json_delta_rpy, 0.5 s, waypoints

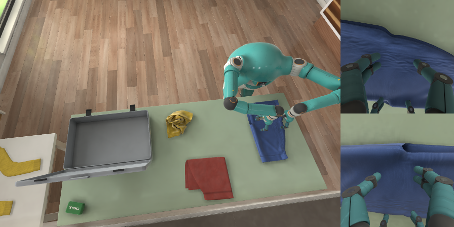R 464 2 42, 0 0 -100, -99 -15 0, 71, tips 0 -45 145, 12 44 147, -12 44 146. L 441 155 42, 0 1 -100, 99 15 0, 71, tips 0 44 145, 12 -44 146, -12 -44 146. Base. Camera 953 -679 1269, -42 -1 -91, -3 100 0

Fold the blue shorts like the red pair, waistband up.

{"right": {"position": {"x": 1.2, "y": 0.8, "z": -20.7}, "rotation": {"roll": 0.0, "pitch": -0.1, "yaw": 0.0}, "grip": 0.57, "thumb": {"thumb_x": 0.0, "thumb_y": 0.1, "thumb_z": 0.0}, "index": {"index_x": 0.0, "index_y": 0.8, "index_z": 0.0}, "middle": {"middle_x": 0.0, "middle_y": 0.9, "middle_z": 0.0}}, "left": {"position": {"x": 0.9, "y": 0.1, "z": -20.1}, "rotation": {"roll": 0.0, "pitch": -0.1, "yaw": 0.0}, "index": {"index_x": 0.0, "index_y": 0.4, "index_z": 0.0}, "middle": {"middle_x": 0.0, "middle_y": 0.4, "middle_z": 0.0}}, "base": {"forward": 0.0, "left": -0.2, "turn_left": 0.0}}
